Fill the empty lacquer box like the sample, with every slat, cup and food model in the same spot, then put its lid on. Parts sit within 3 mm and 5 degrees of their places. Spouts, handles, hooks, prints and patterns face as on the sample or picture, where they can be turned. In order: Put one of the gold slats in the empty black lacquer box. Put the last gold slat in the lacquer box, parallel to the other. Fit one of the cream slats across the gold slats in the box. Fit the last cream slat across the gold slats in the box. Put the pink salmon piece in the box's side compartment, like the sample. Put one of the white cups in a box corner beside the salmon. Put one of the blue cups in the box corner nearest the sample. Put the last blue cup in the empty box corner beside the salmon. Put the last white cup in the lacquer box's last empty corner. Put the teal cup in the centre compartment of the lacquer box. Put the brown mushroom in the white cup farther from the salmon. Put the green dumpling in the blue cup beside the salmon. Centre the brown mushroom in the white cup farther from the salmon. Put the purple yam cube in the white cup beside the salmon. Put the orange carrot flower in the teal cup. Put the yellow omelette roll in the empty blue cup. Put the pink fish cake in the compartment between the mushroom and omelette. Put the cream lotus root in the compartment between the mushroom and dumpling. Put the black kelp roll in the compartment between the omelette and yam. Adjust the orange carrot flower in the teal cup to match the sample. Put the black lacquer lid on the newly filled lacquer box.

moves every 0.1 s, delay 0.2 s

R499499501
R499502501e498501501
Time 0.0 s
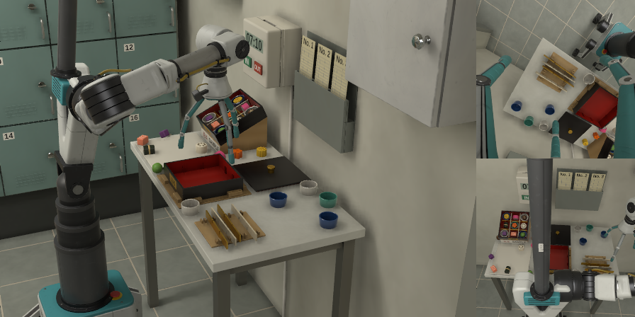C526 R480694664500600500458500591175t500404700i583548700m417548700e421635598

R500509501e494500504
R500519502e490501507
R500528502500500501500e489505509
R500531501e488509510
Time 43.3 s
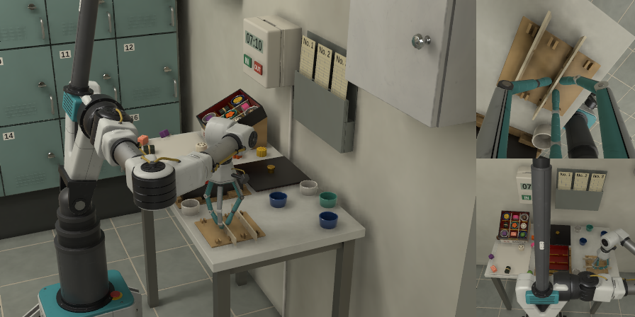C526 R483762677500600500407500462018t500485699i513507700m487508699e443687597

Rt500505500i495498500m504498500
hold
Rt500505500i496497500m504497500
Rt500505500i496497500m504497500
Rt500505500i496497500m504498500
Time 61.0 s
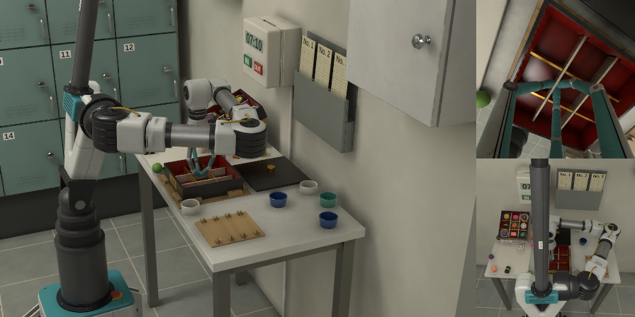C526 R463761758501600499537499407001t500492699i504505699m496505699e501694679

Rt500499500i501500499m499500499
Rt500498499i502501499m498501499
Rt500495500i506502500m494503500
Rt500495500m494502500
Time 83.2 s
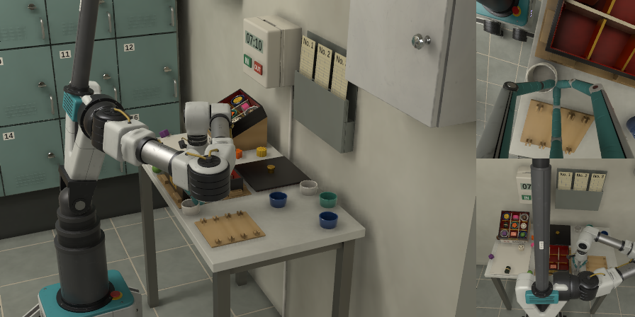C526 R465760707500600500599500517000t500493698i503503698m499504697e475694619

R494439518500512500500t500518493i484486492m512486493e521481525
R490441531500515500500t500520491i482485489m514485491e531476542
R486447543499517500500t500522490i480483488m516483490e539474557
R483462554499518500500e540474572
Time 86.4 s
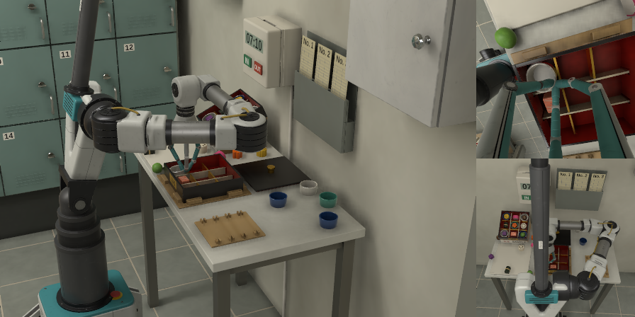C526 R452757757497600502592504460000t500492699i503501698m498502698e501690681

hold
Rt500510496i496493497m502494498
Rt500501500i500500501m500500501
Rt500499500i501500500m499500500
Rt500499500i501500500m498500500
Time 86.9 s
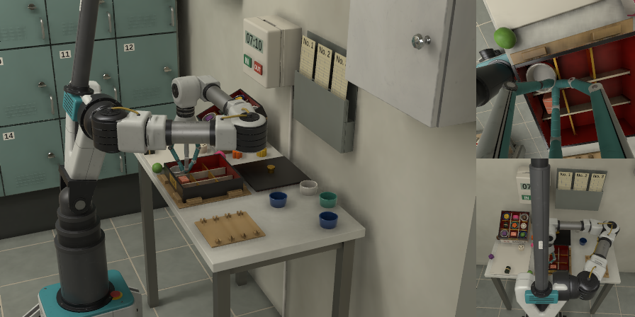C526 R452758757497600502592504460000t500491699i504502698m498502698e501691681

Rt500498499i502500499m498500499
Rt500498500i503501500m497501500
Rt500498500
Rt500499500i502502500m497501500
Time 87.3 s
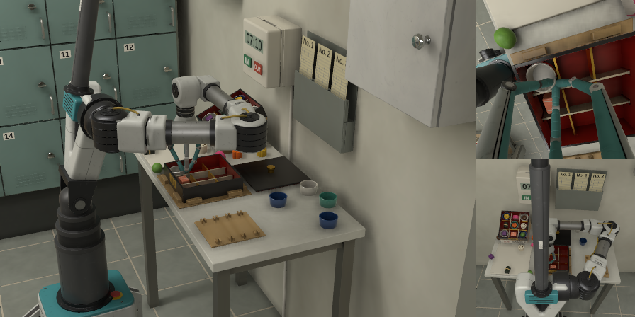C526 R452758757497600502592504460002t500489699i505503699m496503698e501691681

Ri503502500m496502501
Rt500501500
hold
Ri502501501
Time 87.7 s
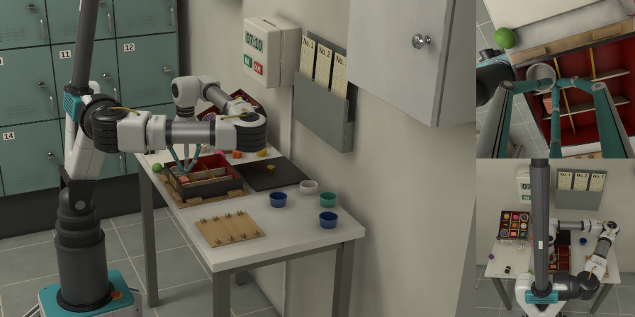C526 R452758757497600502592504460008t500487699i508504698m492504698e501690681

hold
hold
R499496500i502501501
R499491500
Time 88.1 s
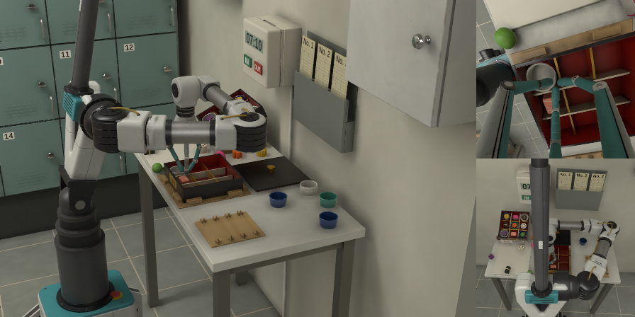C526 R452758757497600502592504460009t500488699i510505698m491505699e501690681

R501484499i501501501
R505479497500501500500t500499500m499501500
R517476489499505500500
R530476481499511500500
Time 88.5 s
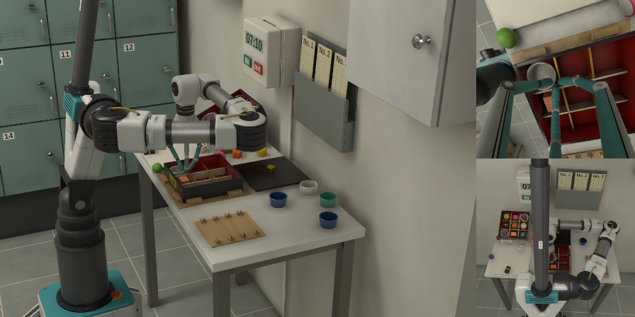C526 R452755757497600502592503460011t500488699i511506700m491505699e501689680

R544479472499519500500m499500501
R552484467499527500500e489494438
R557490464499531500500e485495438
R558493463498533499500
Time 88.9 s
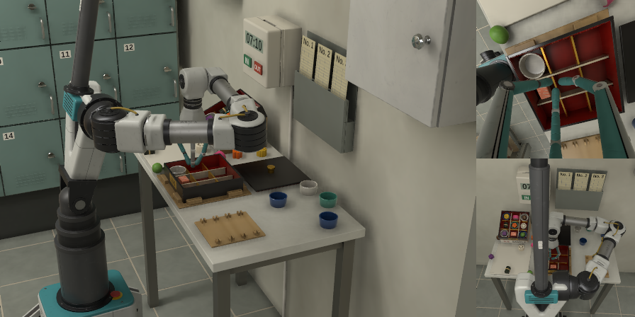C526 R462748751497600502586503449013t500487699i511506700m489506700e499686666

R559495463498534499500
R559496463498534499500
R559496463499534499500
R559496462499534499500
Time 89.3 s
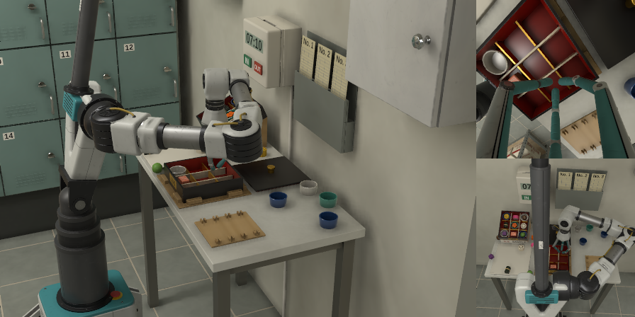C526 R479746740498600502565503424013t500487699i511506700m489506700e495685653

R559496462499534499500
R559496463499533499500
R559497463499533499500
R558498463499532498500e489499482
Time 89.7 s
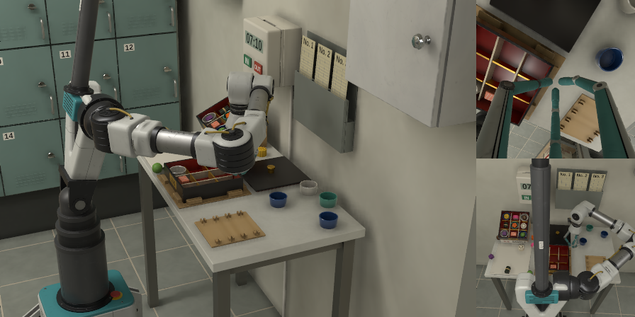C526 R500745727498600501528502404013t500487699i511506700m489506700e488686638

R555502465499528498500e491498486
R549507470499522498500
R534512479499514499500
R519514488
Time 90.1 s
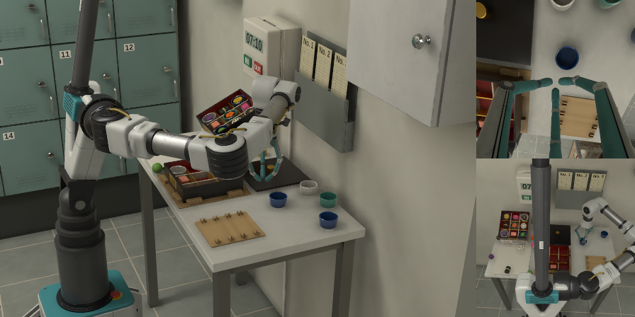C526 R519745715499600501495501400013t500487699i511506700m489506700e485686633

R507510495
hold
R499501500
hold
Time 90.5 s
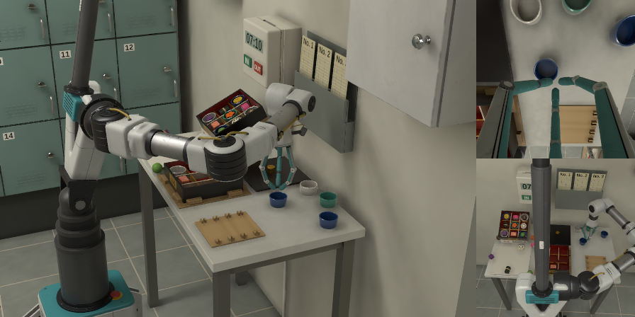C526 R526749711500600500486500401013t500487699i511506700m489506700e485687632

hold
hold
R498503500t500497501i502502500m498502500
R498509500t500496501i504502500m496503500
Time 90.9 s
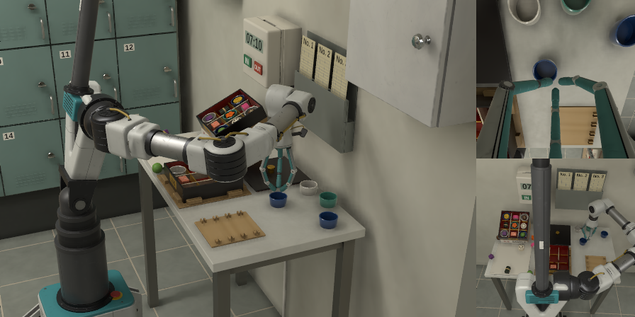C526 R526750710500600500486500401013t500487699i511506700m489506700e485687632

R498515500t500496500
R498519500
R499521500
R499520500
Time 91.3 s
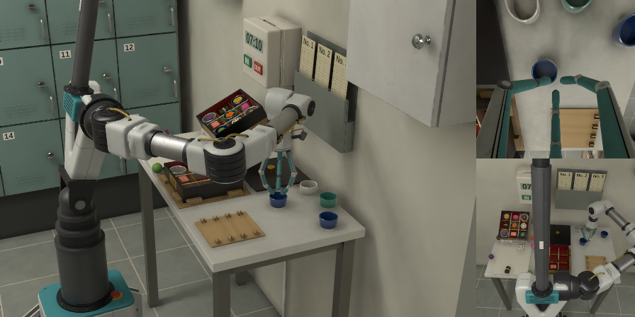C526 R526754710500600500486500401022t500483700i515508700m485509700e485688631

R499518500
R498514501
hold
hold
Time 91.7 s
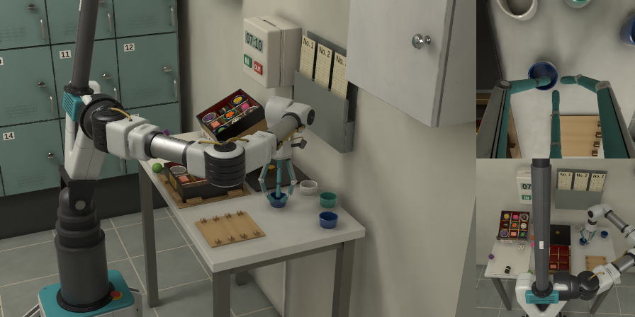C526 R526760710500600500486500401022t500482699i515508700m485509700e484691631

R499501500
hold
hold
hold
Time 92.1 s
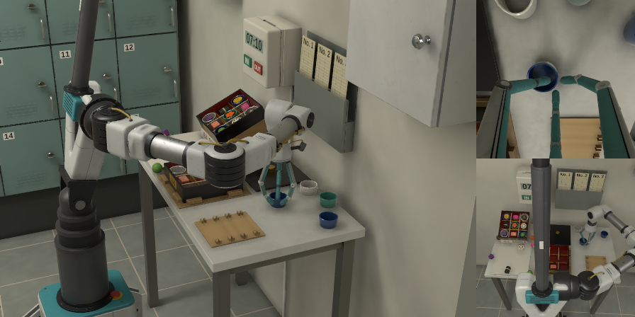C526 R526761710500600500486500401022t500482699i515508700m485509700e484691631

Rt500503500i497498500m503498500
Rt500505500i495497500m505497500
Rt500505500i495497500m505497500
Rt500505500i495497500m505497500
Rt500505500i495497500m505497500
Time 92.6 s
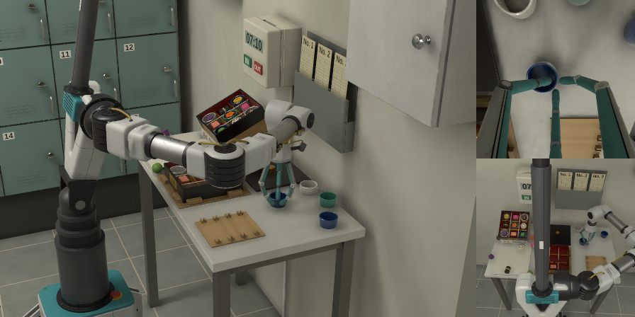C526 R526762710500600500486500401014t500486699i511506700m489507700e484691631

Rt500505500i495497500m505497500
Rt500505500i495497499m505497499
Rt500504498i494497497m506496497
Rt500512495i484491492m515491492
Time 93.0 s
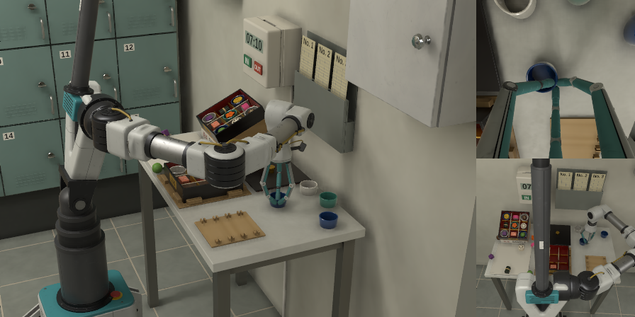C526 R526762710500600500486500401002t500491700i507504700m494504700e484691631

Rt500519491i476485487m524486487
R499497501t500521491i477484487m523484487
R499493501
R498486501i478483487m520484488
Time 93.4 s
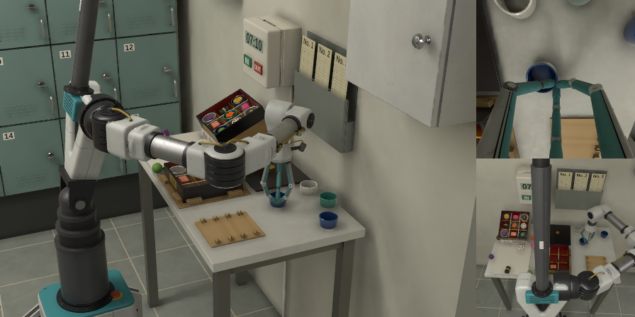C526 R526762710500600500486500401000t500493699i503503698m498503698e484691631

R495475504m520484489
R490464509500501500500
R479459521500503500500i479482487m519484489
R468460532500505500500
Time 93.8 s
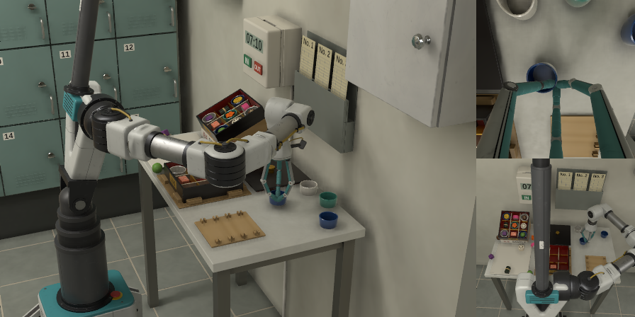C526 R526757711500600500486500401000t500493698i502503698m498503698e485689632

R459469541500506500500e513488522
R454477547500507500500e515489527
R451484549500507500500i480481487m518483489e516491531
R449488550500507500500e517493537
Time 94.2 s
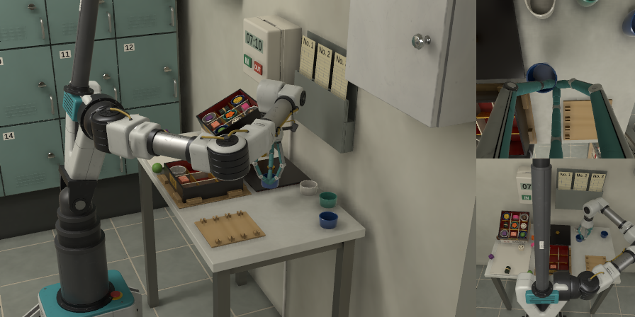C526 R518747719500600500482500402000t500493699i502503698m498503698e487687636

R449490550500507500500e517494540
R449491551500507500500e517494544
R449492551500507501500i481481488m518483490e516493547
R449492551500507501500
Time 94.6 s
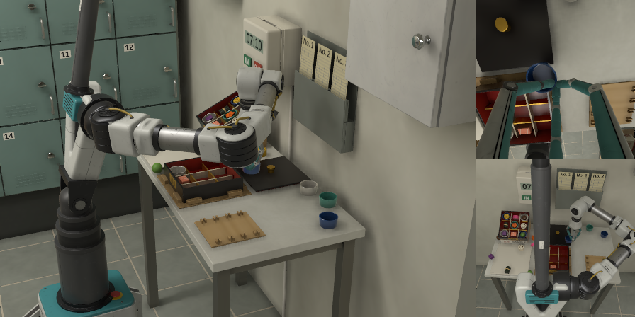C526 R501742736501600500473500404000t500493699i502502698m498502698e494683651

R448493550500507500500
R449495550501507500500t500521491i481481488m516483490
R453501546501506500500
R459507540
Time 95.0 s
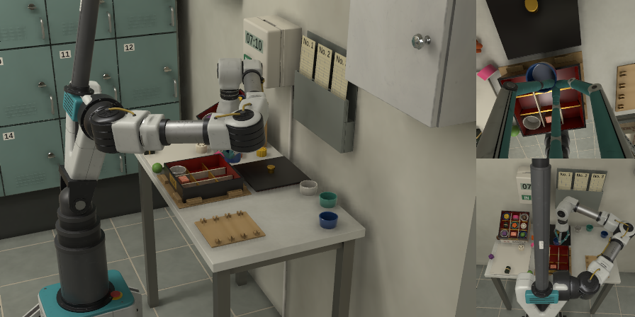C526 R485740753500600500466500406000t500492699i503502698m498502698e499680669

R471513528500503500500
R484514515i482481488m516484491
R493511506
hold
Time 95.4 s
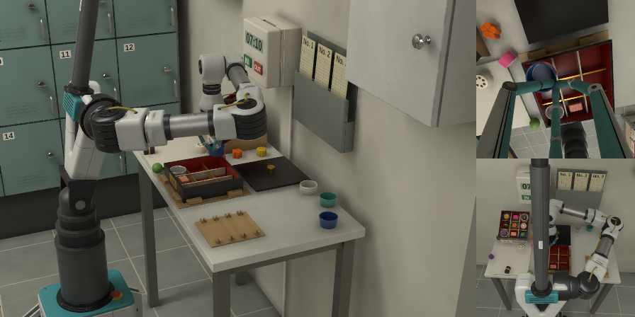C526 R473743765501600500461500408000t500492699i502501698m498501698e501680682

Rt500523490i483481488m515484491
R499500500501500500500
hold
Ri483480488m514484492
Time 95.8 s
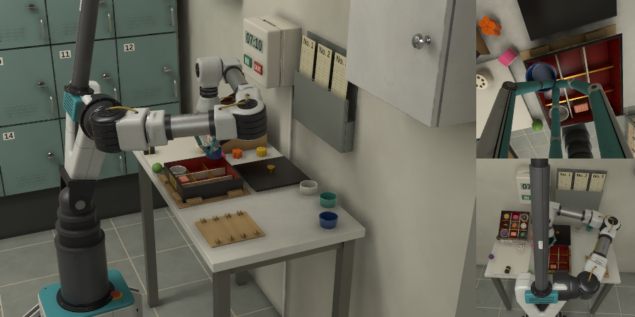C526 R472745766500600500461500408000t500492699i503501698m498501698e501681682

hold
R498501499
R498504498499499499500
R498511498499499498500i484480489m513484492
